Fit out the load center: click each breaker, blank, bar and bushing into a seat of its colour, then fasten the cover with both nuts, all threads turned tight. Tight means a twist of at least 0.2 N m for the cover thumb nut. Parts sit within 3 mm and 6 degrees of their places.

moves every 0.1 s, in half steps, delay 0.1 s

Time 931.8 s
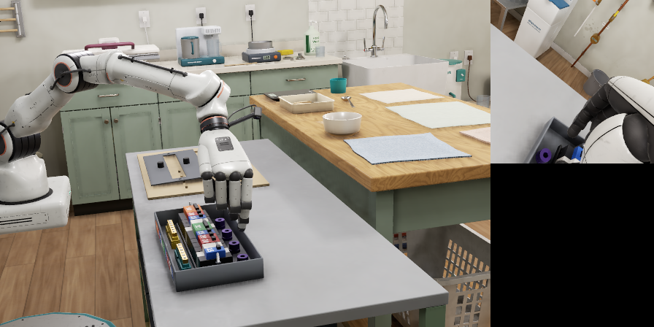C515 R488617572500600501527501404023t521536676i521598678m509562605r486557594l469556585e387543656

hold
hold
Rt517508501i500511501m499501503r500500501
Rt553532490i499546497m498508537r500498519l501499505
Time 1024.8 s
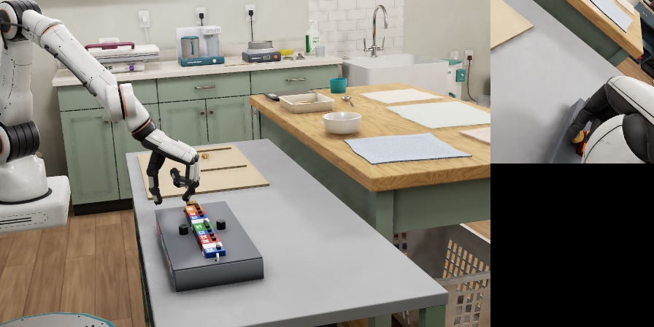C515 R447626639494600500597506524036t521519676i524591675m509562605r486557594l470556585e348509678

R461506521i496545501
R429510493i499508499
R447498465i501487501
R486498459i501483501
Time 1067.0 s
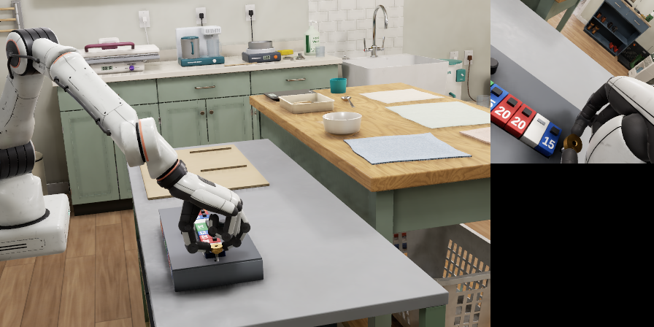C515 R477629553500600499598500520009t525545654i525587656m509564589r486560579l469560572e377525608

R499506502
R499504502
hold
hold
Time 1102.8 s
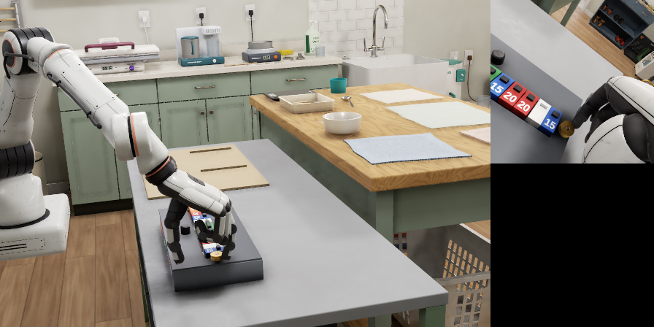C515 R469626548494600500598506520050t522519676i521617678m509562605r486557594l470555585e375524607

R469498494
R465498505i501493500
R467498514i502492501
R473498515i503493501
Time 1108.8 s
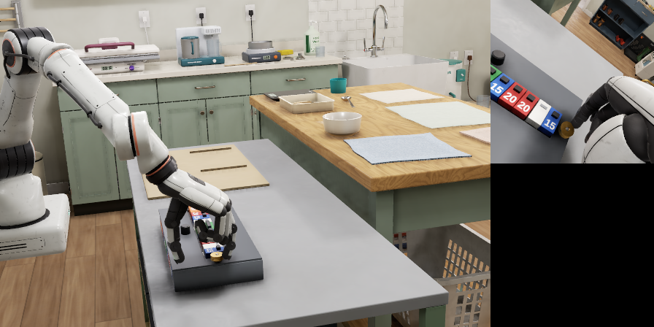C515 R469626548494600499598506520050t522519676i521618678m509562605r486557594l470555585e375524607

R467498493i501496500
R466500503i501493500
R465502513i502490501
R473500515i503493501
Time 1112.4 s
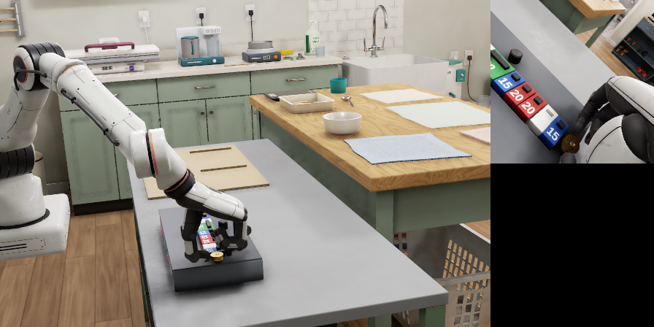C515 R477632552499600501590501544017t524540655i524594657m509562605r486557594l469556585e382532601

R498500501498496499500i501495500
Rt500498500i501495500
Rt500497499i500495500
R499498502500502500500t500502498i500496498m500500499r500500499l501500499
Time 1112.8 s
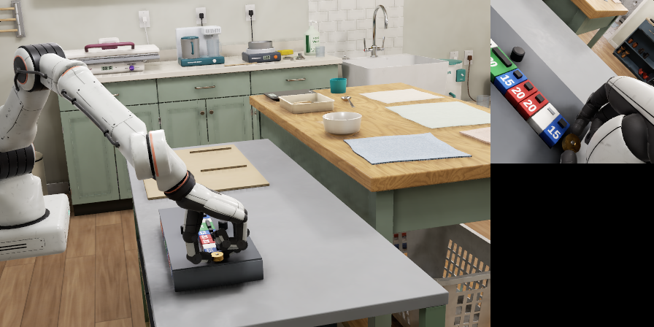C515 R477633552499600500589501546012t524542655i525589657m509562605r486557594l469556585e382533601

R498498501500504500500t501511496i501490495m500500496r500500496l501500497
R498500501500504500500t502517493i503485491m500500495l501500496
R498498501500506500500t502517493i503484491m500500495r500500496l501501496
R498498501500514500500t502518493i503482492m500500495r500500496l501501496
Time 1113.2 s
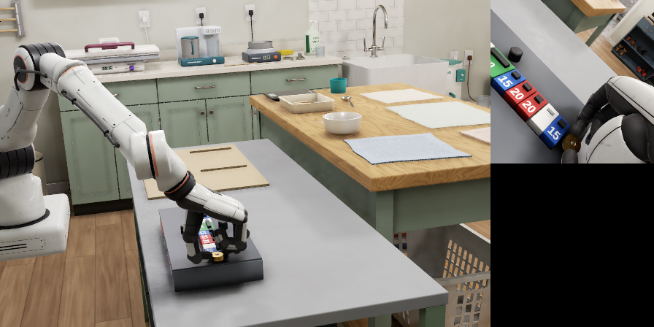C515 R477633552499600501590501543008t524545653i525586655m509562601r486557590l470556581e382532601

R498498501500522500500t503518493m500500496r500500496
R498496501499524498500m500500496r500501496l500501497
R496498501499524498500m500500496r500501496l500501497
R498498501498526499500m500500496r500501496l500501497
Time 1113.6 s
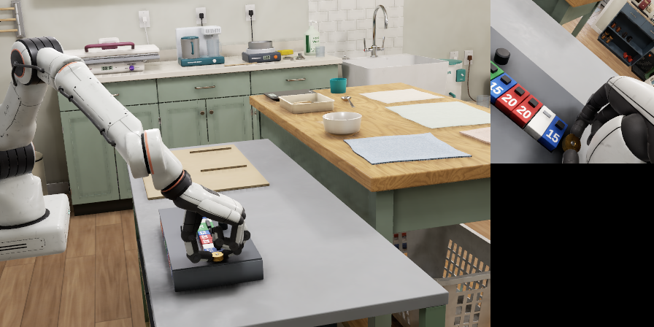C515 R477633552499600501596500529008t523545654i525586656m509562595r486557585l470558577e380529603

R497498503500526500500m500500496r499501496l500501497
R496498505500524500500
R496498505498526499500m500502498r499502498l500501498
R497498503498526499500
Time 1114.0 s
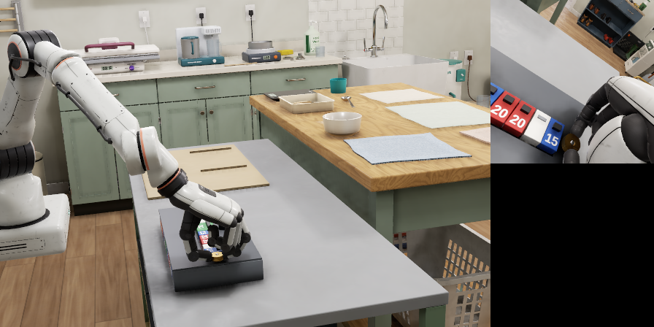C515 R477633552499600501599501510007t522545654i525585656m509562591r486558581l469559574e378526607

R497498503498526499500
R497498503498526499500t506517493m500501499r500502499
R496498505498524499500
hold
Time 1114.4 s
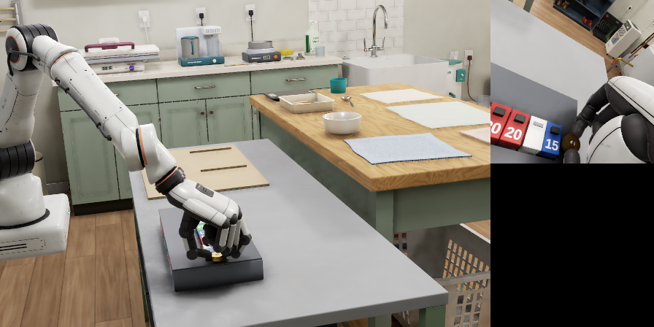C515 R477633552500600501600501490008t522546654i525585656m509564589r486561580l469559573e376522611

hold
R497498503500502500500
hold
hold
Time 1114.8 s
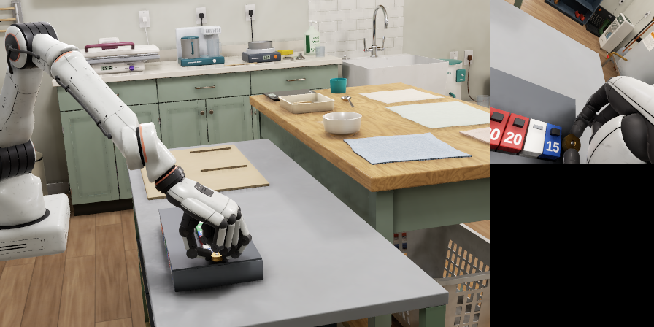C515 R476633552500600501599501486008t522546653i525585656m509565589r486561580l469559572e375521612

R498498501500508500500
R498498501498514499500
R497498503498514499500
R497498503500512500500
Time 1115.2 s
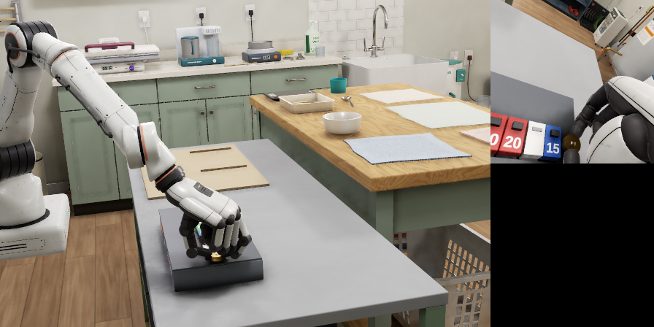C515 R476633552500600501598500480008t522546653i525585656m509565589r486561580l469559572e375521613

R498498501500508500500t506517493
hold
hold
R498498501500488500500
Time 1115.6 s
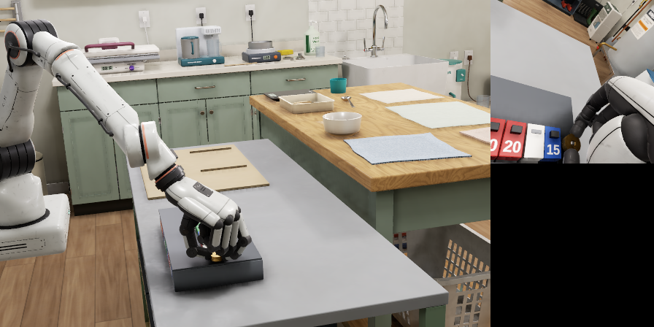C515 R476633552500600501597501476008t522546653i525585656m509565589r486561580l469559572e374520614

R498498501500476500500t505513495i502487494
R499498502500478500500t501504498i501495498
R499498502500484500500t499500500i500500499
R498498501500484500500t498499500i500501500
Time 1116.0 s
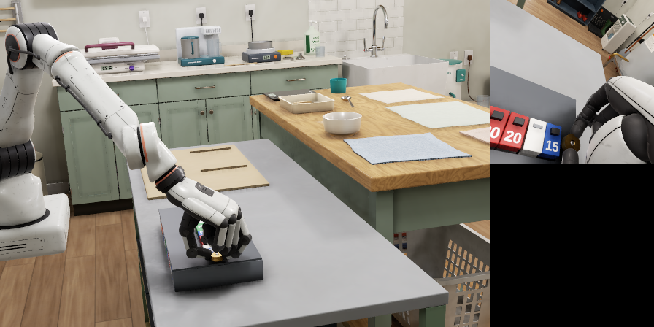C515 R477633552499600501599501490009t523545654i525586657m509565589r486561580l469559572e375522612

R498498501501480498500t499499500i500501500
R499496502501466498500t499498500i500501500
R501496502500458500500t499494500i499506500m500499503r500499502l500499502
R499498502502470501500t500490501i499510499m500499508r500500505l500500504
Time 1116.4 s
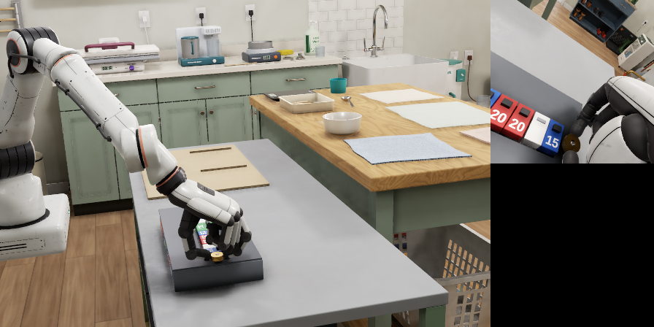C515 R477633552499600500599501511013t522543654i525589657m509564589r486561580l469559572e377524609

Rt501493500m500499508r500499506l501497507
Rt502498501i500503500m500500509r500495506l501498504
Rt501501500m500499507r500496506l501497505
R500498500500498500500t501504500i500498500m500499507r500499507l501499506
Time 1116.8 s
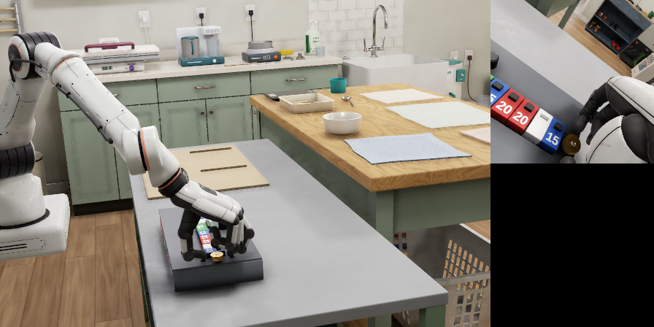C515 R477633552499600501598501519024t523535655i524598656m509563600r486557588l469557579e378527606

R500498500500482500500t501504499r500501505
R499500502500466500500t501508498i501495498m500500499r500501500l501501500
R499500502500460500500t500499500i500499500m500500501r500500501l500500501
R499498502500464500500t500502500i501495499m500500498r500500498l500500499
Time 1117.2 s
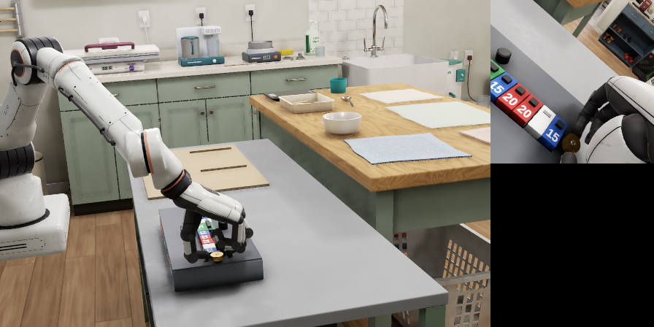C515 R477633552499600500593501536015t524542653i524594655m509562604r486557592l470556583e380529603

R499498502502476501500t500498501i500499501m500500502r500500502l500500501
R499498502502490501500t500503501i500496501r500500501
Rt500503501i500496501
Rt500504500i500495500
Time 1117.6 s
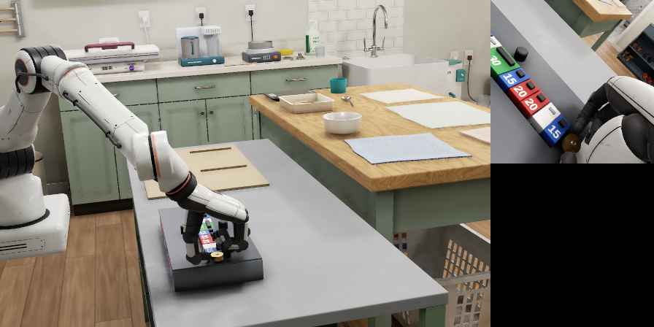C515 R477633552499600501587501549014t524541655i525591657m509562605r486557594l470556584e383534600

R498498501500502500500t500503500i500495500
Rt500498500i501495500
R499498502500504500500t501503498i501496498m500500499r500500499
R498500501500506500500t501510495i502489494m500500496r500500496l501500497
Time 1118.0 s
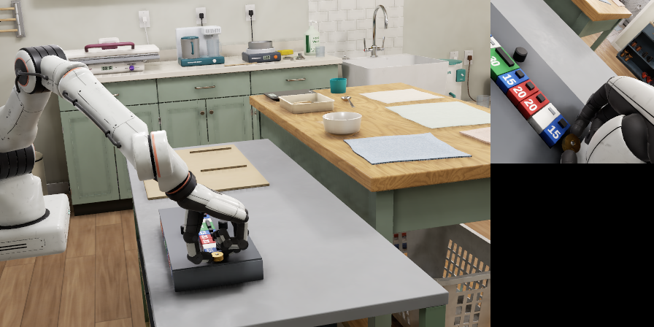C515 R477633552499600501588501548010t524543655i525587657m509562605r486557594l470556584e383534600

R496500501500514500500t502518493i503484491m500499495
R496498501498524499500t502517493i503484492m500500495r500500496l501501496
R498496501498526499500t503518493i503482492m500500495r500500496l501501496
R498496501499526498500m500500496r500500496
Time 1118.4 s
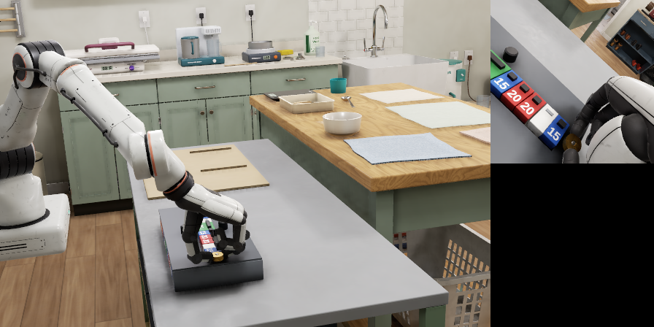C515 R477633552499600501593501537007t523545653i526586656m509562599r486557589l470557580e381531602

R498496501499528498500m500500496r500501496l500501497
R496496501500528500500m500500496r500501496l500501497
R496498499500528500500m500500496r500501496l500501497
R498498499498528499500m500500496r499501496l500501497
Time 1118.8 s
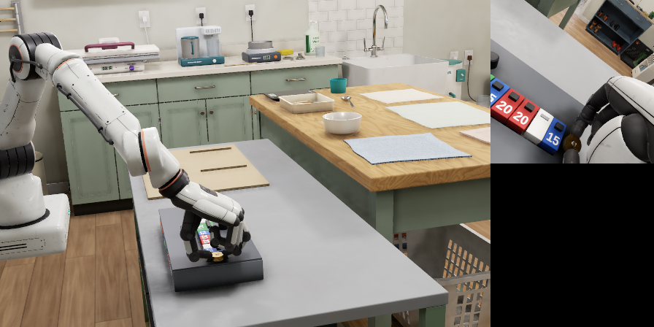C515 R477633553499600501598501520007t522545654i525586656m509562595r486558584l470558576e379527606

R496498501498528499500
R496498501498528499500t506518492m500502498r499502498l500501498
R496498501498528499500
R496498501498528499500
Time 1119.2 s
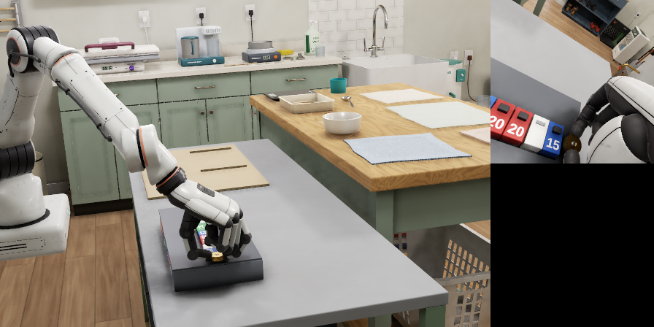C515 R477633552499600501600501497008t521545654i525586656m509563590r486559580l469559573e376523610

R498498501498518499500i503483491m500501499r500502499
hold
hold
R496498501500508500500
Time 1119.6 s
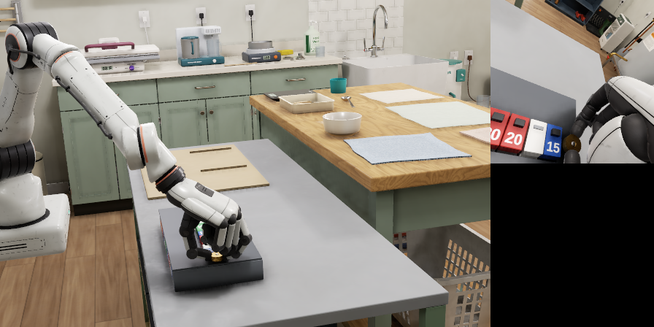C515 R477633552500600501599500487008t520545654i525586656m509564589r486561579l469559572e375521612

R496498501500516500500
R496498501500518500500
R498498506500514500500
hold
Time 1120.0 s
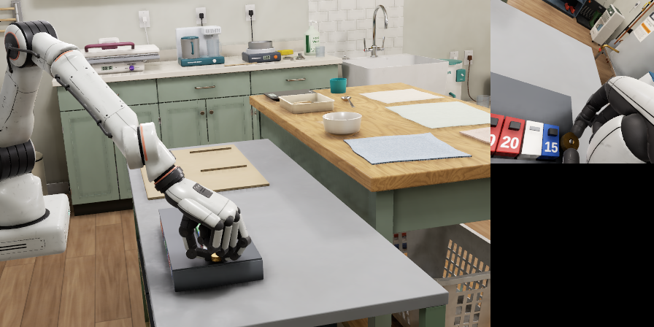C515 R476633551500600501597501477007t523546653i525585656m509564589r486561579l469559572e375521613

hold
hold
R499496504500488500500
R499496502500476500500t504513495i502487495
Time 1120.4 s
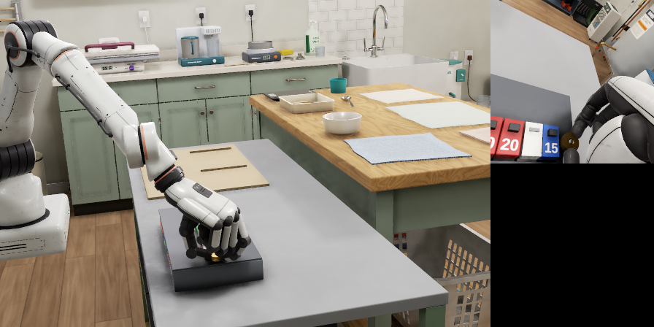C515 R476633551500600501597500477007t523546654i525585656m509564589r486561579l469559572e374520614

R499496502500476500500t501504498i501495498
R499496502500482500500t499499500i500501500
R499496504500484500500t498499500
R499498504500480500500t499498499i500501499
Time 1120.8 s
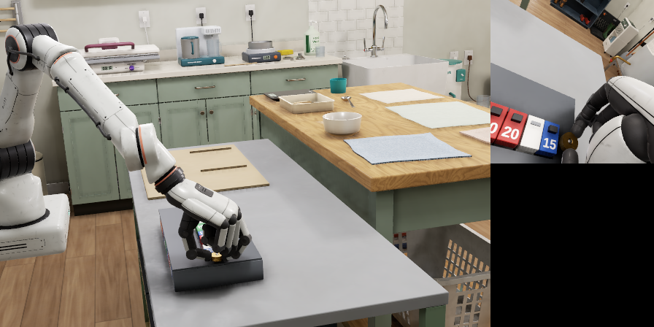C515 R476633551499600500600501492009t523545654i525587657m509564589r486561579l469559572e376522611

R500496506502466501500t499498499i500501499
R502496509502456501500t500494500i500505499m500499502r500499502l500499502
R498498506500468500500t500493501i499509500m500499508l500500504
Rt501494501m500499508r500497508l500499505
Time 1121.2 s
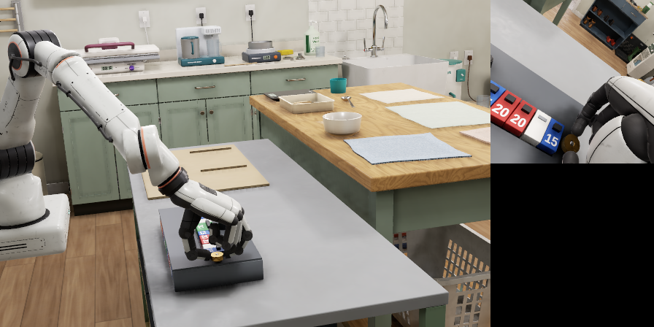C515 R477633552499600500598501518015t522541653i525591656m509564590r486560581l469559573e378526607

Ri499504501m500500509r500498505l501497508
Rm499499508r500496506
Rm499499507r500498505l501499503
Rm500499504l501500503
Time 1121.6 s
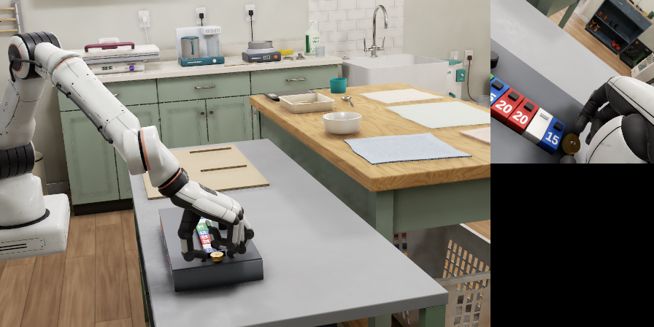C515 R477633552499600500598501520022t523536654i524597657m509562603r486556588l469556582e378527606

R499498502500490500500t501503500i500498499r500501504
R501498502500474500500t501508499i501494498m500500498r500502501l501500500
R501500502502464501500t500501500i500499500m500500501r500501502l500499501
R499498502502460501500t501504499i501495499m500500499r500501500l500500499
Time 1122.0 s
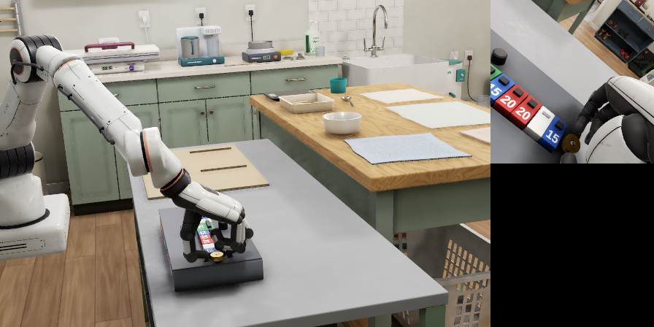C515 R477633552499600500595501532015t524541654i524594655m509562604r486557592l470556583e379528604

R499498502502468501500t500498501i500499501m500500502r500500501l500500501
R499498502502484501500t500502501i500496501r500500501
Rt500502501i500496501
R498498501500500500500t500504500i500495500
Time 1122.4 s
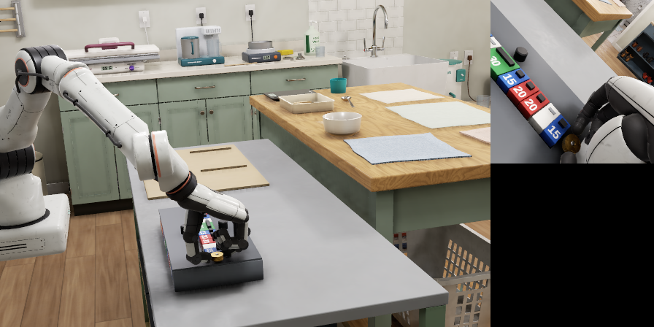C515 R477633552499600501587501549014t524541655i524592657m509561606r486557594l469556584e383534600

Rt500504500i501494500
R499498502500502500500t500498500i501495500
R499498502500504500500t501503498i501496497m500501499r500500499l501500499
R498500501500504500500t501511495i502490494m500500496r500500496l501500497
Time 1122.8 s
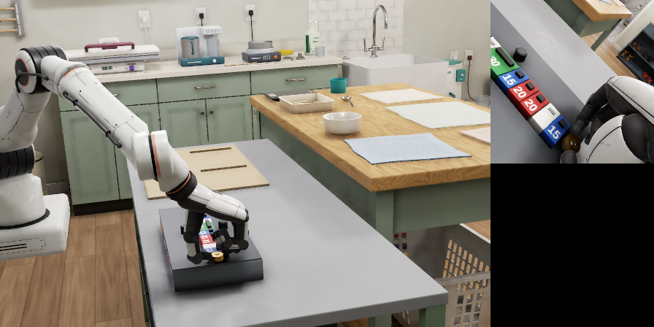C515 R477633553499600501588501548011t524542655i525587657m509561606r486557594l469556584e383534600

R498498501501510498500t502518492i503484491m500499495l501501496
R498496501501518498500t502518493i503484492m500500495r500500496l501501496
R498496501498526499500t502518493i503483492m500500495r500500496l501501496
R498496501498528499500t502518493m500500496r500500496
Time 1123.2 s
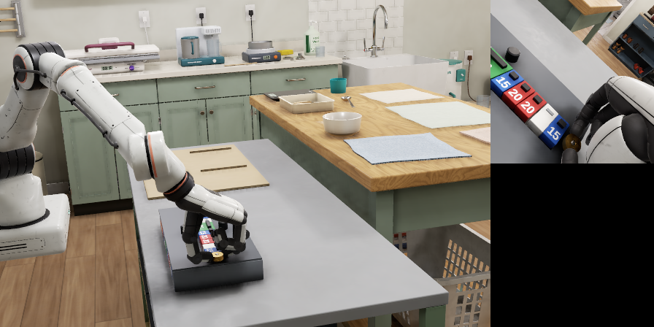C515 R477633552499600501592500539007t524545653i526586655m509561600r486557589l470557580e382532601

R498496501498526499500m500500496r500501496l500501497
R498496501498526499500m500500496r499501496l500501497
R498496501498526499500t505518492m500500496r499501496l500501497
R496496501498526499500m500500496r499501496l500501497
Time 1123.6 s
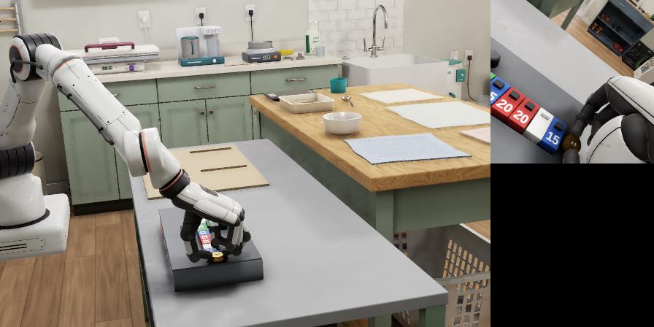C515 R477633552499600501598501519006t521546654i526585656m509561594r486558584l470558576e379527605

R496496501500528500500
R498496501498528499500m500502498r500502498l500501498
R498498501498528499500
R498496501498528499500t508518492m500502498r500502499
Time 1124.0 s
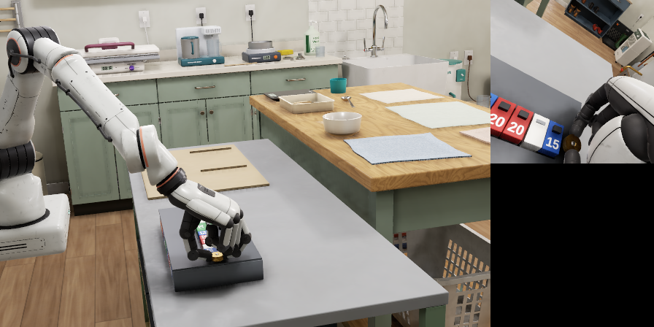C515 R477633552499600501600501499007t520546654i526585656m509563590r486559580l469559573e377524609

R498496501498522499500
hold
hold
R498498501500502500500
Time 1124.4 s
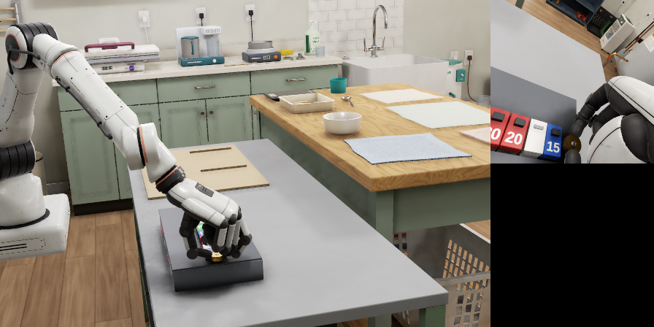C515 R477633552499600501599501488007t520546654i527585656m509564589r486560580l469560572e375522612

hold
hold
Rt510518492
R496498501
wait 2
R496498501500510500500
R496498501500518500500
R496498501498518499500t511518492
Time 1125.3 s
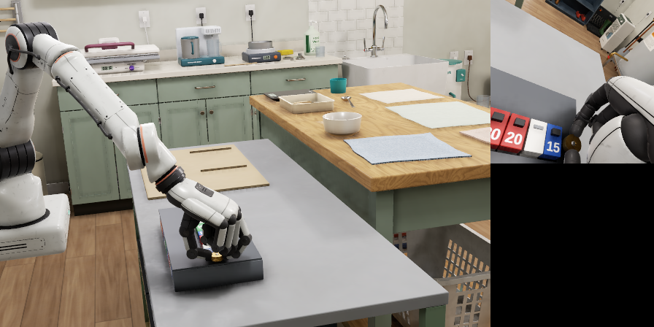C515 R477633552499600501599501486008t521546654i527585656m509564589r486560580l469560572e375521612

R496498501498516499500
hold
hold
hold
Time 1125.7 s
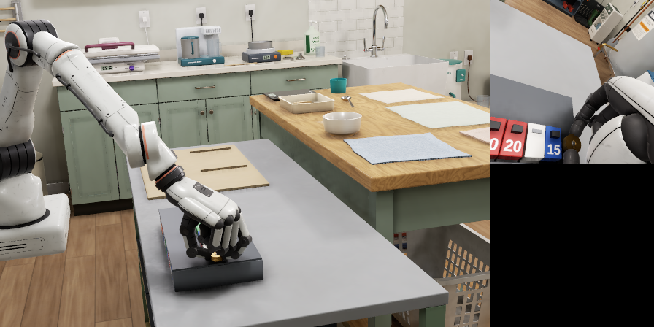C515 R476633552500600501597501477008t522546654i527585656m509564589r486560580l469560572e375520614

R498498501500490500500
R498498501500478500500t507514494i501487494
R498498501500480500500t502505498i500495498
R496498501500486500500t498500500i501500500
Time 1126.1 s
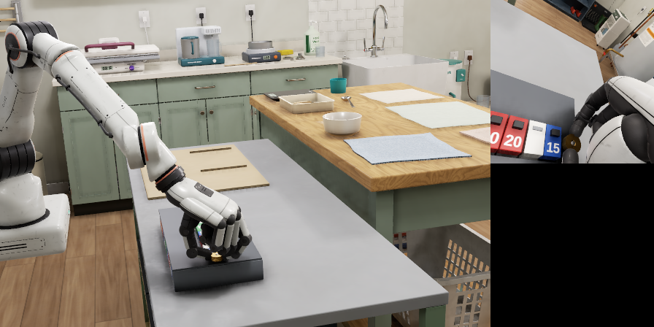C515 R476633552499600500599501485008t524545654i526586656m509564589r486560580l469560572e375521612

R496498499500486500500t499499500i501501500
R498498499500482500500t499498500i500501500
R499496502502468501500t500497500i500501500
R499496502502456499500t500494501i499506500m500499503r500499502l500499502
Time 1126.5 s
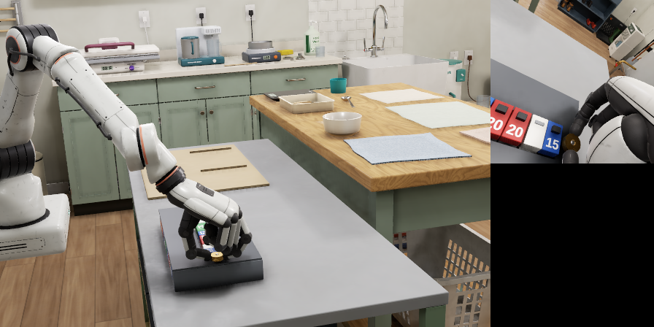C515 R476633552499600500600501498011t522544654i526588656m509564589r486560580l469560572e376523610

R498498501502468499500t500493500i498510499m500499508r500496504l500500504
Rt501495500i498508500m500499508r500498508l500498505
Ri498503500m500500509r500499506l501497508
R499498502i499500500m500500508r500500504
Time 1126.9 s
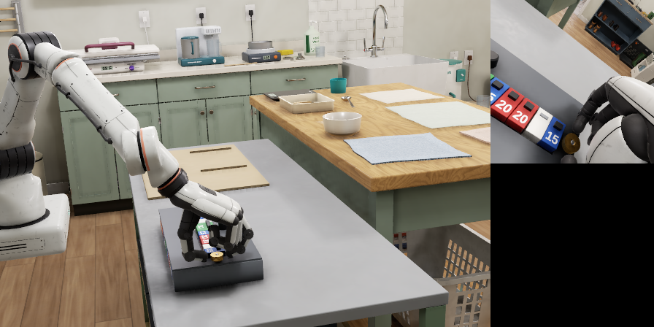C515 R477633552499600501598501520022t523537654i525597656m509563596r486557584l469559576e378527606

R499498502500498500500t501502500i500497500m500499507r500500507l501498506
R499500502500482500500t501504500i500498500r500500505
R501500502500466500500t501509498i501495498m500500498r500500501l501500499
R501500502500462500500t500499500i500499500m500500501r500500501l501500500
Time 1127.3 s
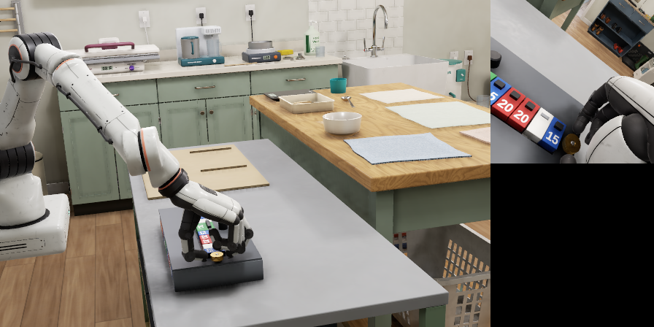C515 R477633552499600501597501525019t524538654i524596656m509562605r486557593l469555584e379528605

R499498502500464500500t500503499i501495499m500500498r500500499l501501498
R498498501502476501500t501508498i502490497m500500496r500500496l500501497
R499498502502488501500t502517494i503483493m500500495l501500496
Rt501516494i502486494m500500495r500500496l501501496
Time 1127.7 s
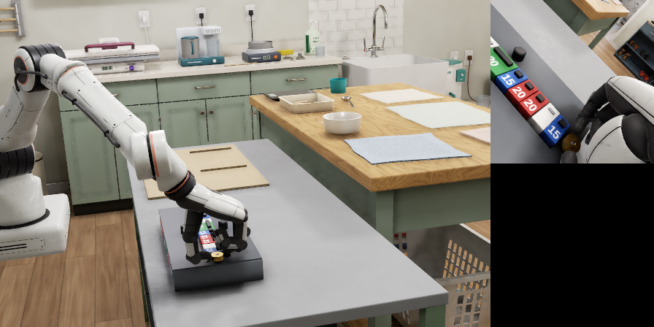C515 R477633552499600500588501548011t525544653i525589655m509562602r486557591l470556582e383533600

R499498502500502500500t501516494i502486494m500500496r500501496l501501497
Rt502516494m500500496r500501496l500501497
R499498502500502500500i503485494m500500496r499501496l500501497
R499500502500504500500m500500496r499501496l500501497
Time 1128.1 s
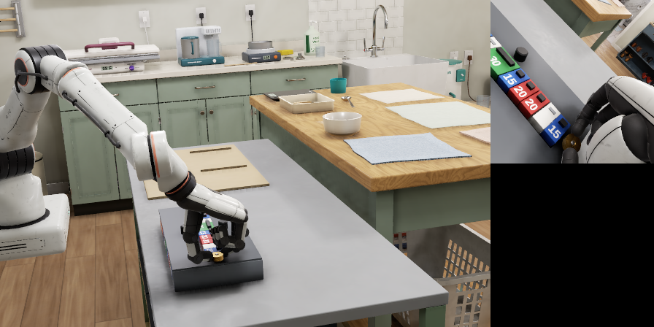C515 R477633552499600501587500549008t524546653i525588654m509562596r486558585l470557577e383534600

R499502502500506500500m500500496r499501496l500501497
R498502501500514500500
R498502501500524500500m500502498r500502498l500501498
R498502501498528499500
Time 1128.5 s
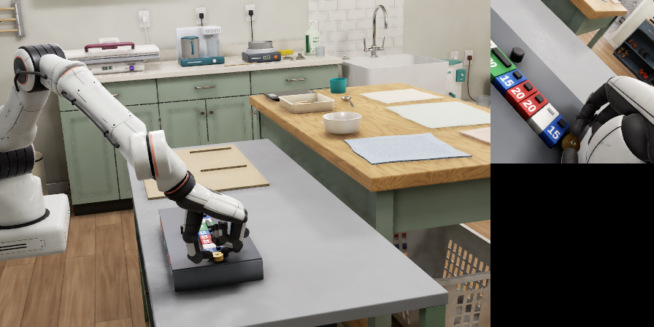C515 R477633552499600501590500544008t524546653i526587655m509562591r486559581l469559573e382533601

R498502501498528499500
R497500503498528499500
R497500503500528500500
R499500504500528500500
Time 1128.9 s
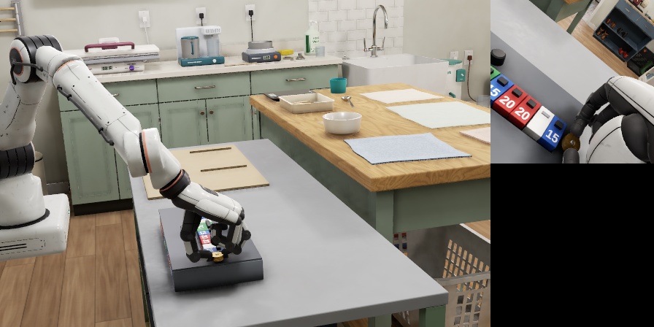C515 R477633552499600501597501524008t523546653i526587655m509564590r486560580l469559572e379528605

R497500503498528499500
R497500503498528499500
R498502501498528499500
R498502501498528499500
